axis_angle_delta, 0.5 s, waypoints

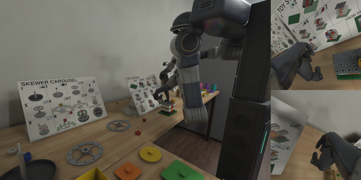R 638 -231 196, 0 0 -100, 100 0 0, 5, tips 18 32 107, 18 62 108, 7 44 74, -10 40 66, -21 39 60. L 348 65 104, 1 0 -100, -84 -54 -1, 26, tips 16 -19 106, 16 -75 107, 6 -44 74, -10 -40 66, -21 -39 60. Base. Camera -285 678 373, 83 -52 -21, -53 -85 2

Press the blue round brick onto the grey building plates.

right position: 0.0 0.0 0.0; rotation: -0.98 0.02 -0.21 0.1; gripper: 0.6; thumb: 0.0 0.0 0.0; index: 0.0 -0.1 0.0; middle: 0.0 0.0 0.0; ring: 0.0 0.0 0.0; little: 0.0 0.0 0.0
left position: -1.3 18.5 -1.7; rotation: 0.02 0.01 1.00 19.1; thumb: 0.0 0.0 0.0; index: -0.1 0.0 0.0; middle: 0.0 0.0 -0.1; ring: 0.0 0.0 -0.1; little: 0.0 0.0 0.0
base: 0.0 0.0 0.0
